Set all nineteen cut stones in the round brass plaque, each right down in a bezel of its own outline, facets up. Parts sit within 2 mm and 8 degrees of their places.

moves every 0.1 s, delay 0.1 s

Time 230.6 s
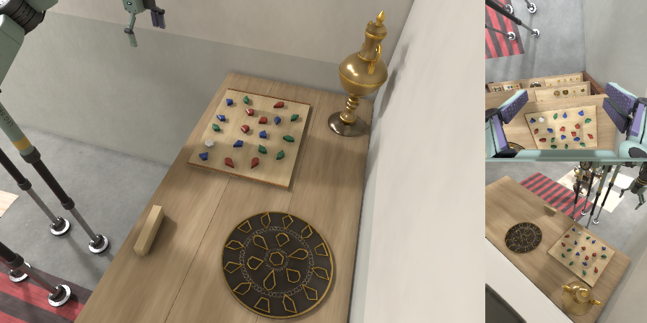C550 R428635493500600500543500590120e345607477

hold
B503501500
B512505500
B524511500
B535517501
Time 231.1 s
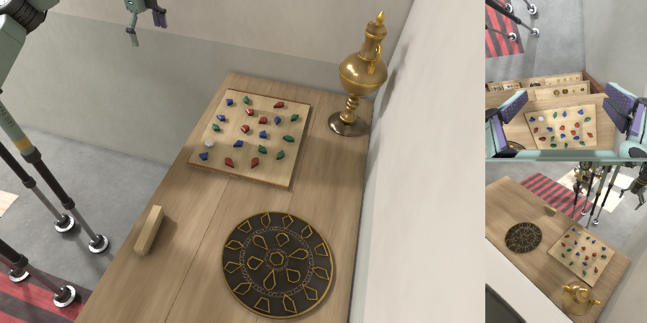C550 R430634493501600500543500590120e347608477

B545521501
B552523501
B556525501
B558526501
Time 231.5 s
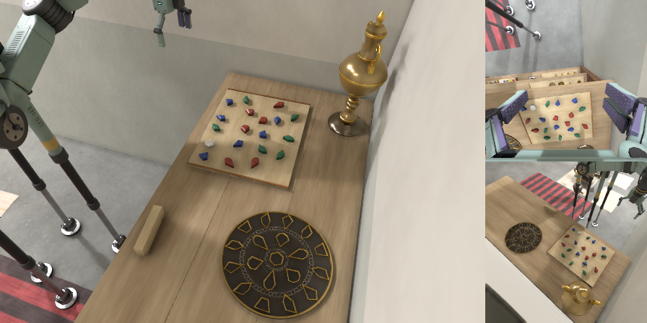C550 R452635493500600500543500590120e367608477

B559527501
B556525501
B551523501
B542519501
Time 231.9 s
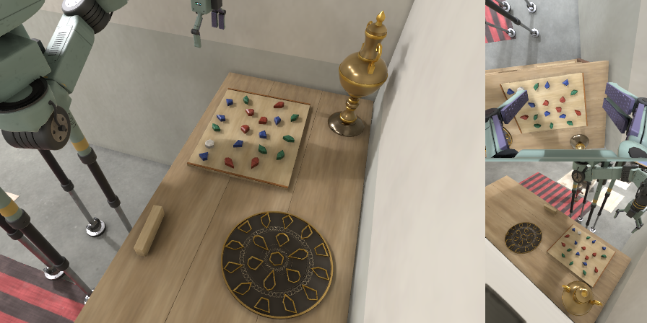C550 R479635493500600500542500591120e394607477

B533515500
B522510500
B510505500
hold
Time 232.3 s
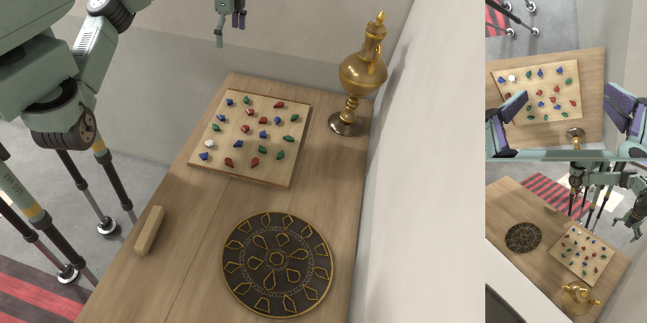C550 R493635493500600500542500591120e410607476

hold
hold
hold
hold
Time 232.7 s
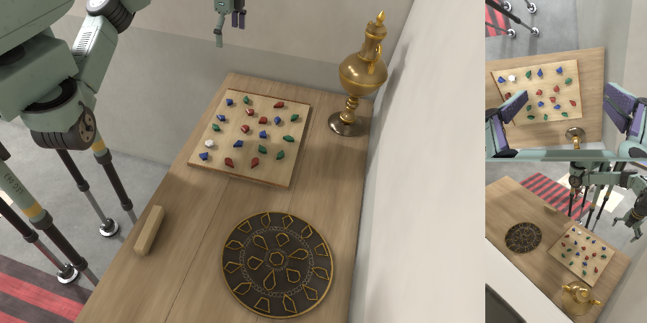C550 R493635493500600500542500591120e410607477

hold
R499501495500500500460
R497503489500501500460
R495507480500501500460
R493512472500502500460e484497501
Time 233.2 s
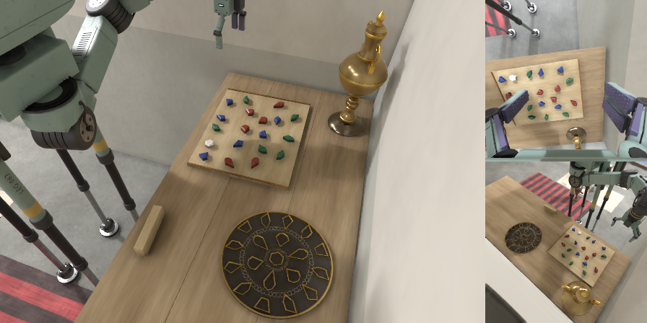C550 R492635491500600500543500590117e410608477

R491519464500502500460e479493500
R488524458500502500460e480498501
R488528454499503500460e484506503
R488531453499503500460e488510504
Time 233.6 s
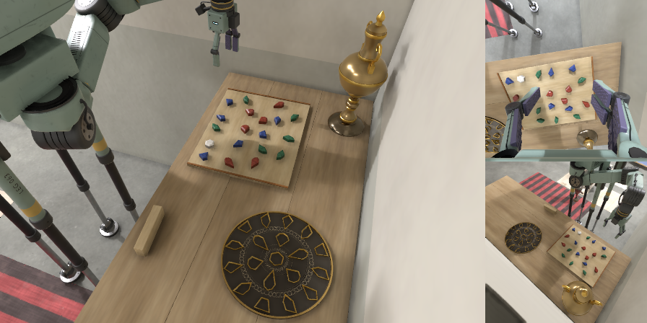C550 R488643476500600501545499589084e402607477

R488534452499503501463e492513505
R488537453499503501500e495514505
R488540453499503500500e498514504
R488542453499503500500e501514504
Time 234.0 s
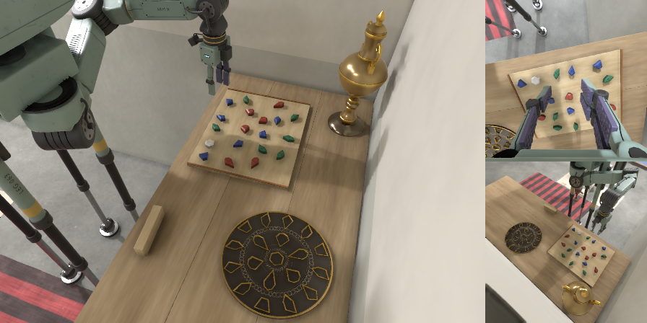C550 R483657456500600501549499587047e398612479

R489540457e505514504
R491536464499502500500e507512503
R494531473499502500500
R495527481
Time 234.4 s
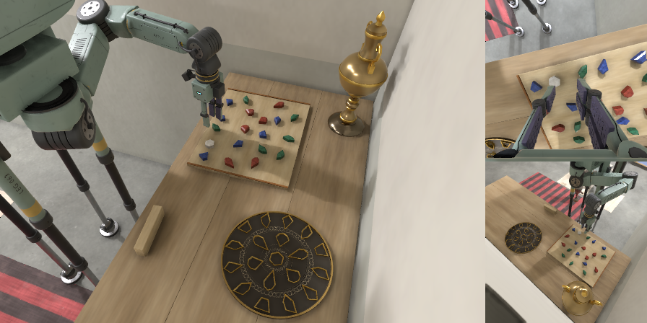C550 R479674438500600501552499585037e399617481

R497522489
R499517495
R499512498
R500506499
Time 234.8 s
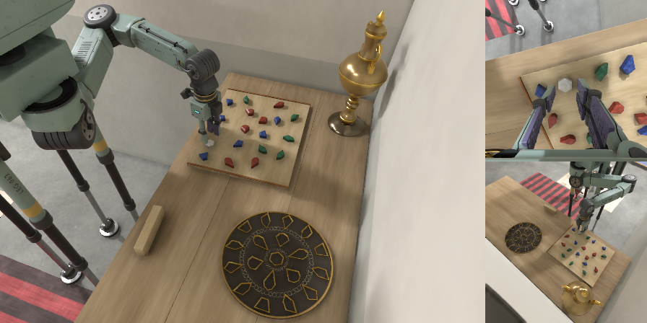C550 R478684433500600500553500585037e402622481

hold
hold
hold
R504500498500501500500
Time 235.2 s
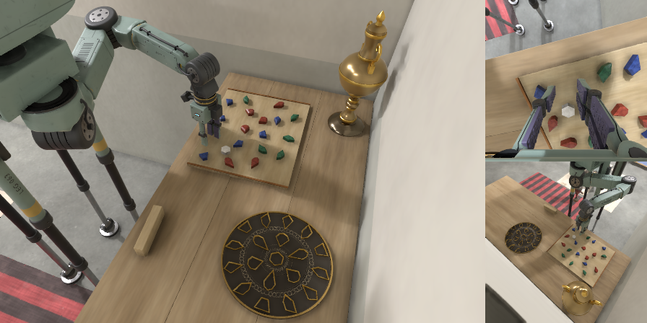C550 R478685432500600500553500585037e402623482

R508500496
R512500494500501500500e515497498
R512500494500501500500e514496498
R509500495
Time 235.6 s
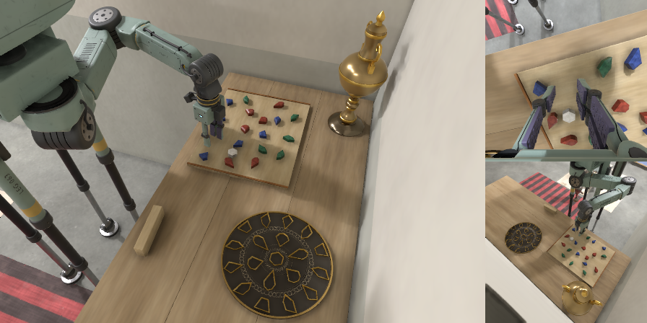C550 R480685431500600500554500584037e406622481

R505500497
R502500499
hold
hold
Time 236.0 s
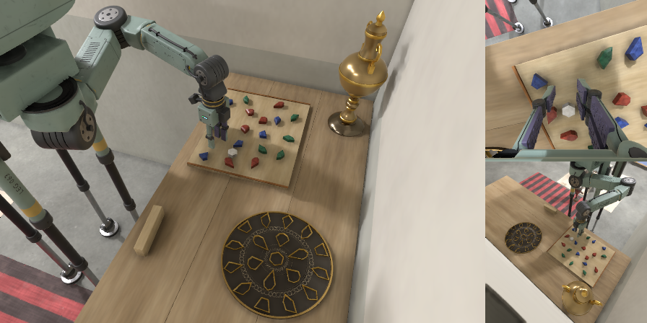C550 R483685430500600500554500584037e409622481

hold
R501499499500504500500
R503498498500508500500
R507498497500514500500
R510498495500520500500
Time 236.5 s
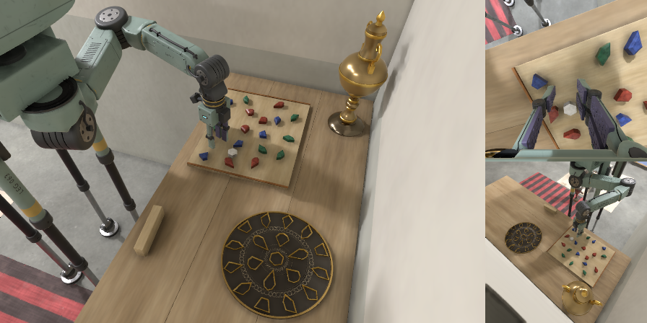C550 R484685429500600500561500579037e410622481

R512498494500526500500e514503498
R513499493500531500500e516502497
R514499493500533500500e517505497
R515500492500534500500e518507497
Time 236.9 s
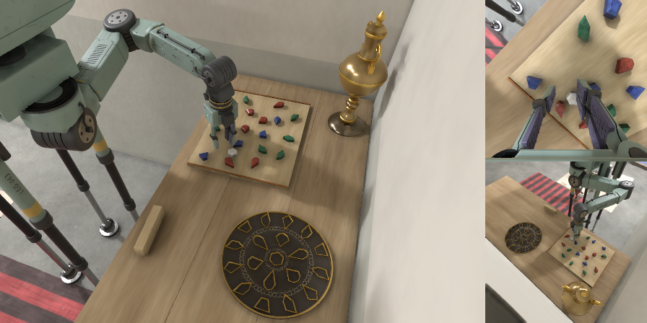C550 R489684426500600500588500548037e416623480

R514501493500530499500e515506497
R512501494500526499500e513505497
R508500496500519500500e509504498
R505500497500514500500e507503498
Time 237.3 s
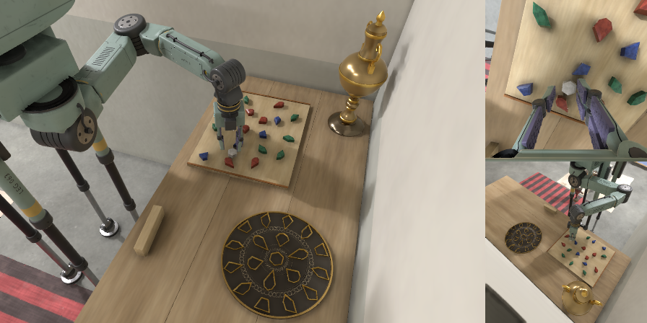C550 R495684424500600500600500509037e423626479

R503501498500509500500e504502499
R502501499
R501502500500501500500
R501502500
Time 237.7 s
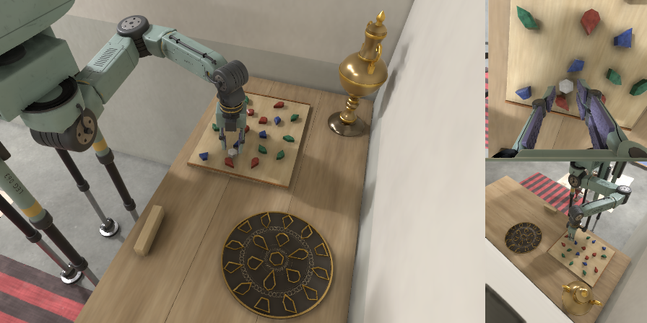C550 R496685423500600500600500498037e425627478

R500502500
hold
hold
hold
R500502500
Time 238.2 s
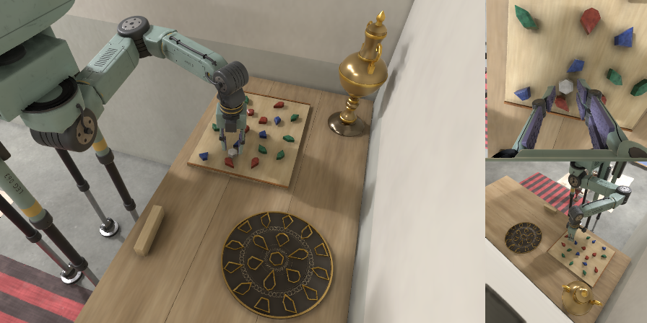C550 R496685423500600500600500497037e425627478

R500505500500499500500
R500508500
R499509500
R499508500
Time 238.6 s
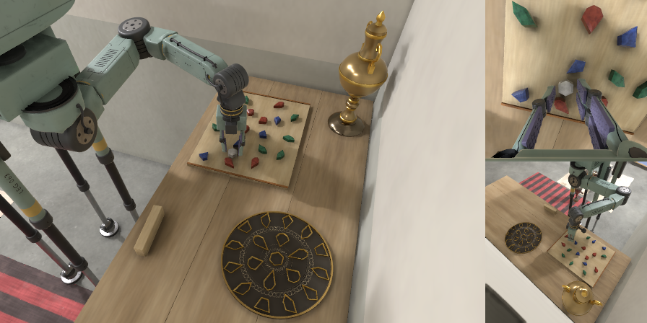C550 R496688423500600500600500498037e425628478

R500506501
R500504500
R500503500
hold
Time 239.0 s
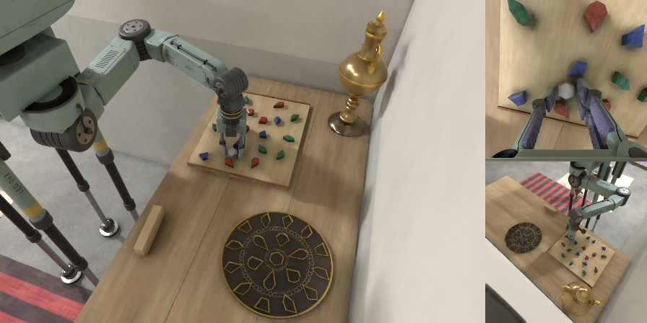C550 R496690423500600500600500498037e425630478

hold
R500500500500500500463
hold
hold
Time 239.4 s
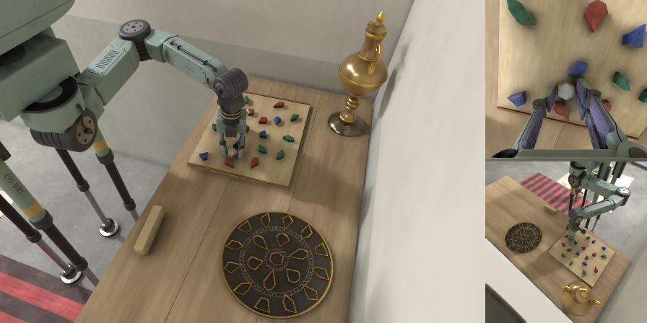C550 R496690423500600500600500498034e425630478

hold
hold
hold
hold
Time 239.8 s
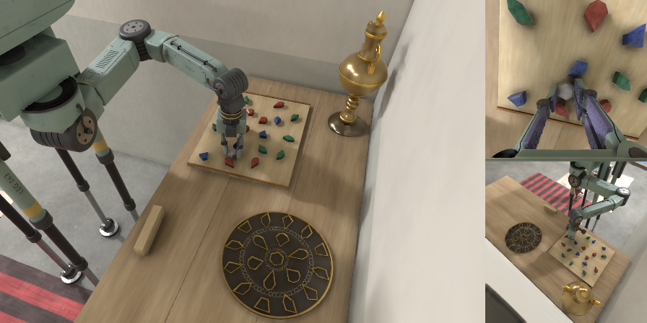C550 R496690423500600500600500498027e425630478

hold
hold
hold
R500496500
R500491500
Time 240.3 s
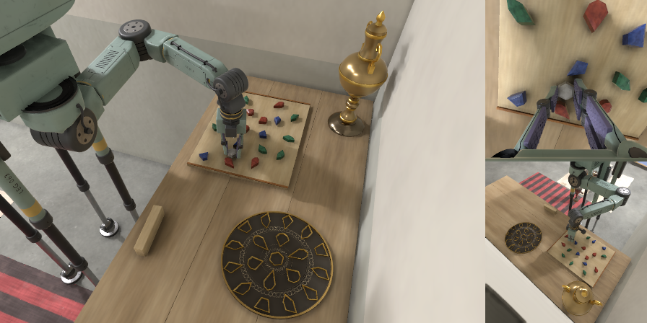C550 R496690423500600500600500498027e425630478

R500487500
R501484499e500490499
R502484494500501500500e504488497
R504486487
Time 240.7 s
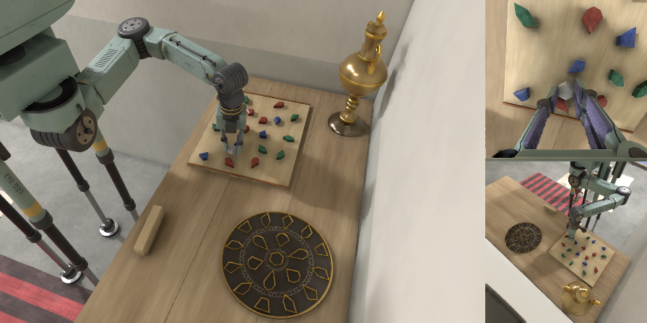C550 R496685423500600500600500498027e425628478

R508489476500502500500
R512491465500504500500
R516494455500505500500
R518496448499505500500e544493475
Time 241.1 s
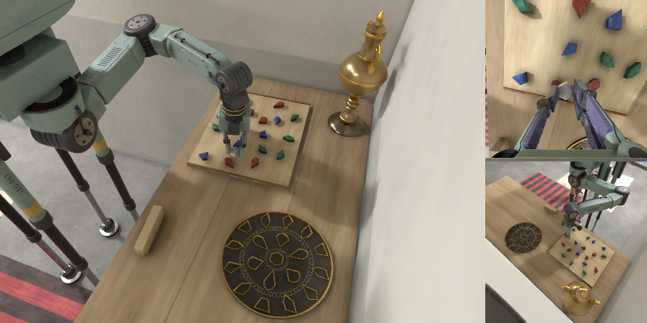C550 R499680413500600500600500495027e433624474

R519498444499505499500e545492470
R520499441500506499500
R520500442500506499500
R520500442499506500500
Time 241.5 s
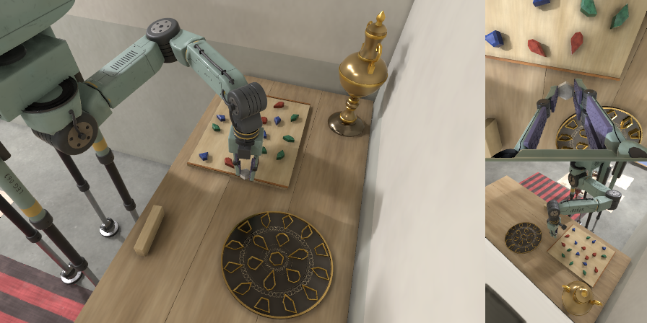C550 R507679390500600500599500487027e453622462

R520500441499506500500e539499456
R520500442500505499500e535498454
R520501442500505499500e532499451
R520503442499506499500e529502449
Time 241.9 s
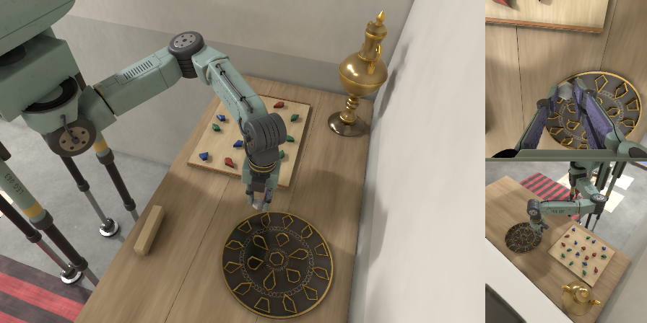C550 R516679365499600501598501478027e470622443

R518506450499505499500e522503455
R515508458499504499500
R512510467499503499500
R508512478500502499500
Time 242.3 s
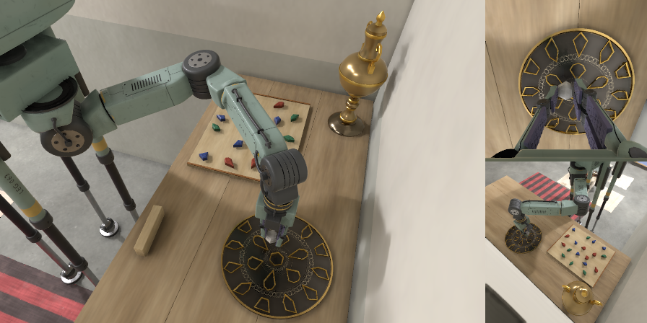C550 R523681343499600500596501471027e481623422

R505511488500502499500
R503509494
R501507498
R500504499
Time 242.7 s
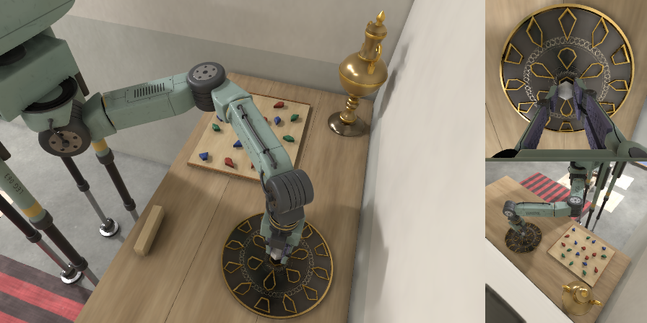C550 R526686336500600500595500468027e483626416

R500502500
hold
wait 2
R500501500
R500503500
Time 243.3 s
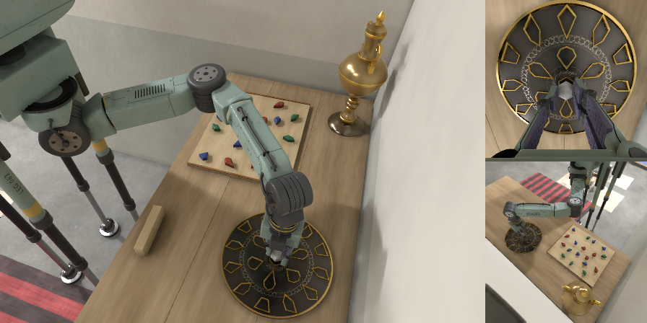C550 R526687336500600500595500468027e483627416

R501504500
R500505500
R500505500
R500505500
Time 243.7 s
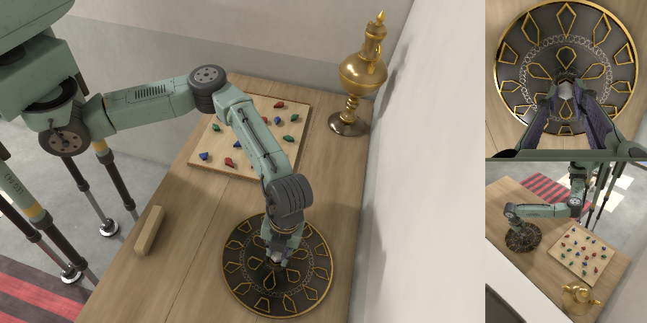C550 R526689336500600500595500468027e483628416

R500505500
R500505500
R500504500
R500503500
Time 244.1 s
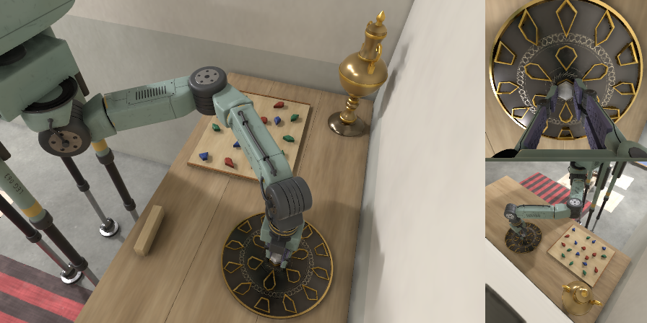C550 R526691336500600500595500468027e483629416

R500502500
hold
hold
hold
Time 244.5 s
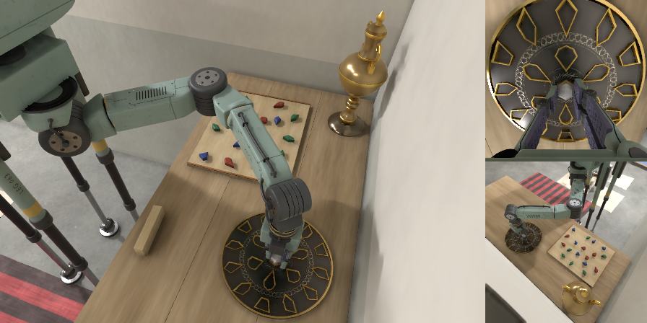C550 R526692336500600500595500468027e483629416

R500500500500500500510
R500500500500500500507
hold
hold
hold
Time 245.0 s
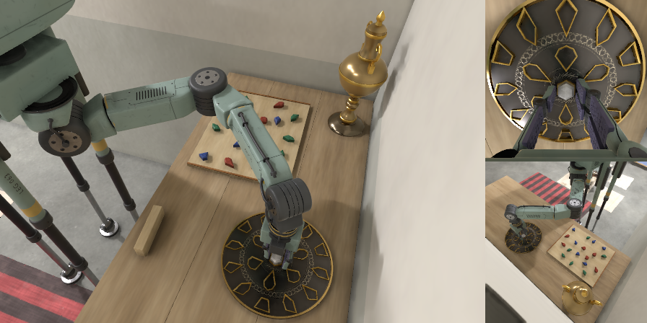C550 R526692336500600500595500468037e483629416

hold
hold
hold
hold
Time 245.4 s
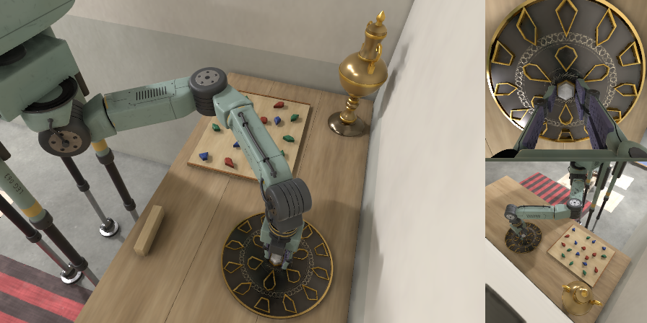C550 R526692336500600500595500468034e483629416

hold
R500496500
R500491500e499493500
R500487500e499490499
R499484501
R497483506500498500500
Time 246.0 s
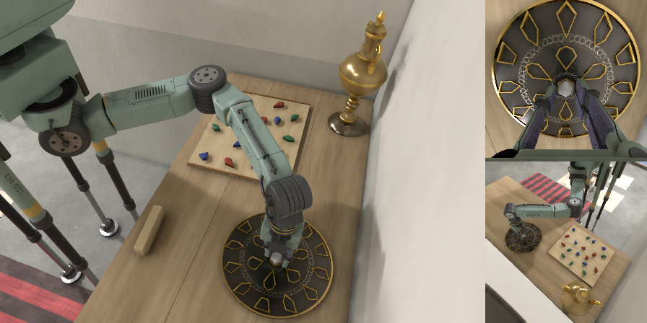C550 R526689336500600500595500469034e483627416

R494484514500497500500
R490486525500495500500
R486488535500492501500e486491534
R481492547500489501500e480491544
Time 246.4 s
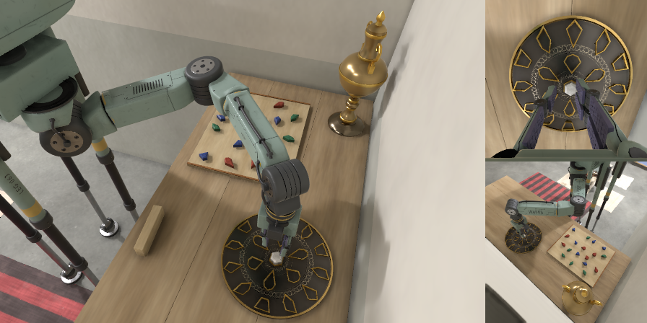C550 R523682342501600500596499472034e481624422

R477495554500488500500e474493550
R475498559500487500500e468495553
R474499560500487501500e464497551
R474500560500487501500e460500549
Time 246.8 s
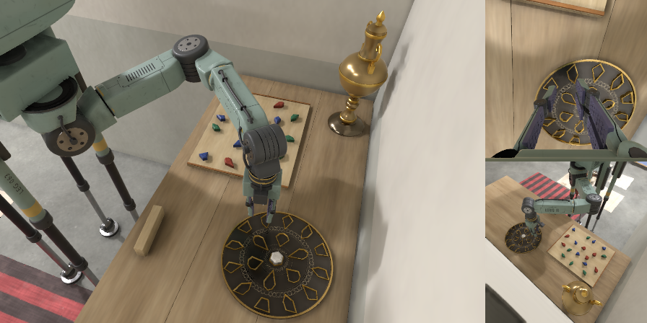C550 R514679363501600500599499489034e470621442

R474501561500487501500e455500547
R475502560500487501500e452501543
R475503558500487501500e451503538
R477506553501488501500e454504531
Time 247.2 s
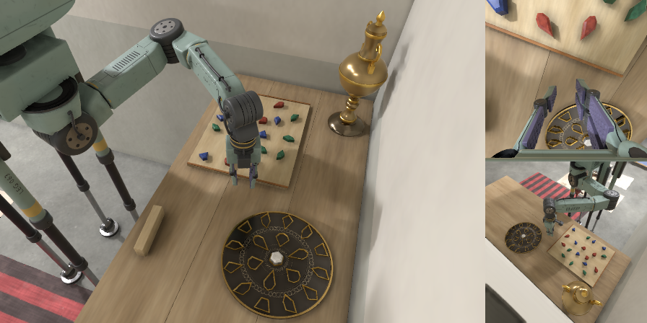C550 R503679389501600499600499508034e451621463

R481508545501490501500e460505524
R486510534500493501500e469504516
R490511525500495501500e478505511
R494510514501497501500
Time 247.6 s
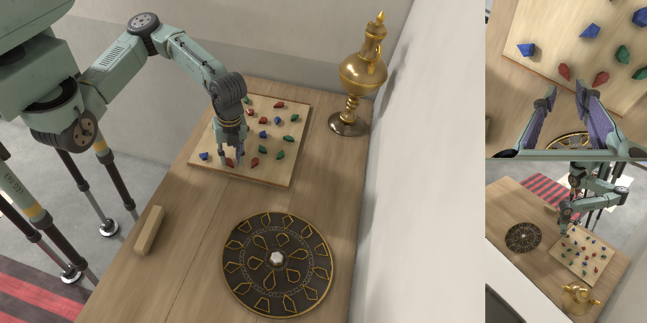C550 R495682408501600499597499523034e433623474

R497509507501498501500
R499507503
R500504501
R500502500
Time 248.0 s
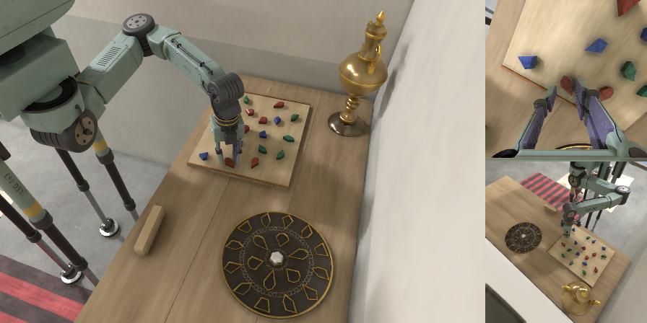C550 R493686412500600500597500526034e430625476

hold
hold
hold
R500503500
R500506500
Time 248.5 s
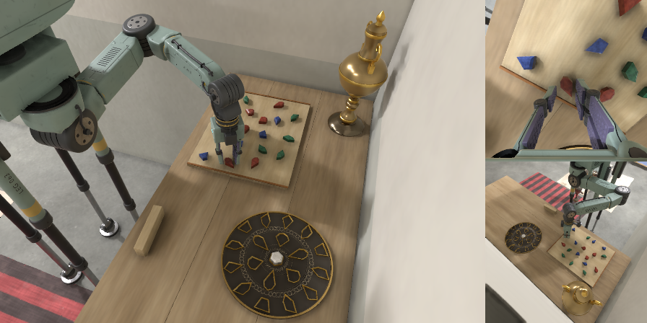C550 R493687412500600500597500526034e430625476

R500507499
R501506499
R500505500
R500504500
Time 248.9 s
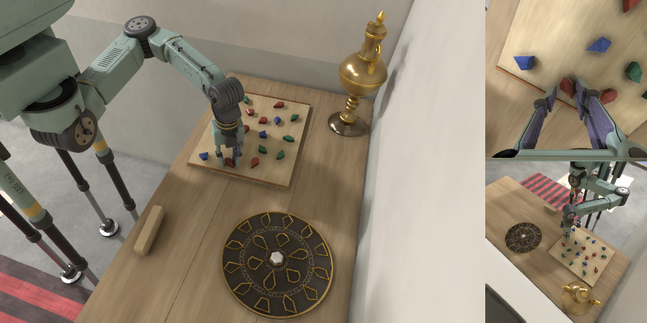C550 R494689412500600500597500526034e430626476

hold
hold
R500500500500500499466
hold
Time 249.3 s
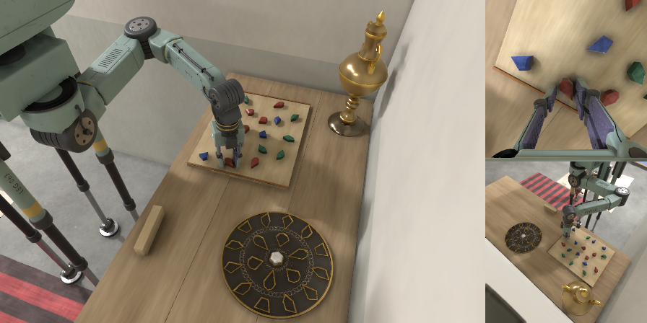C550 R494690412500600500597500526034e430627476

hold
hold
hold
hold
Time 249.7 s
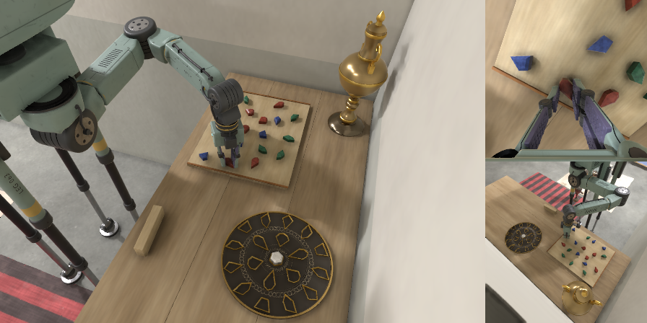C550 R493690412501600500597499526022e430627476

hold
hold
hold
hold
